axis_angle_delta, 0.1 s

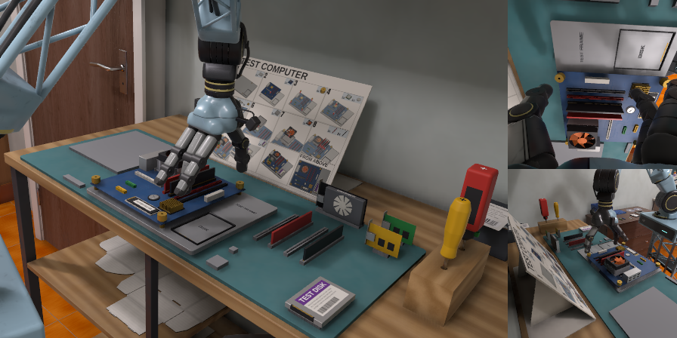R 609 211 88, 0 1 -100, -97 -22 -1, 144, tips 0 -85 175, 30 125 157, 0 82 178, -30 125 157. Base. Camera 79 -598 514, 57 73 -39, 80 -59 8

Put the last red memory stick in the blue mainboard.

position: 2.3 -5.5 -0.3; rotation: -0.23 -0.06 0.97 0.4; gripper: 14.4; thumb: 0.0 0.0 0.0; index: 0.0 0.0 0.0; middle: 0.0 -0.1 0.0; ring: 0.0 0.0 0.0
